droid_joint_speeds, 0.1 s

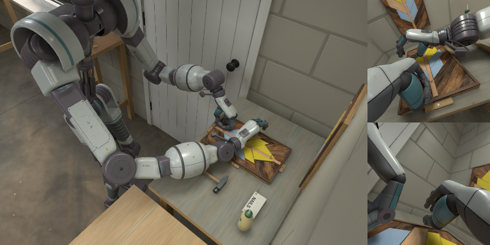R joints 53 18 -66 73 9 14 45, 767 204 938, 39 74 -55, 39 41 83, 20, tips 22 37 153, 34 78 154, 9 78 154. L joints 16 22 -9 115 28 -78 14, 594 187 881, -4 -18 -98, -99 16 1, 0, tips 24 -50 133, 28 -65 136, 9 -55 84. Torso joints 558. Base. Camera 787 -750 1897, -27 63 -73, 90 43 3

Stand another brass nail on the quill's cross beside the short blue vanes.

[0.00, 0.00, 0.00, 0.00, 0.00, 0.00, 0.00, 0.83, 0.000, 0.000, 0.000, 0.000, 0.000, 0.000, 0.000, 0.000, 0.000, 0.02, 0.00, 0.00, 0.02, 0.01, -0.04, 0.01, 1.00, 0.000, 0.000, 0.000, 0.000, 0.000, 0.000, 0.000, 0.000, 0.000, 0.000, 0.000, 0.000, 0.00]
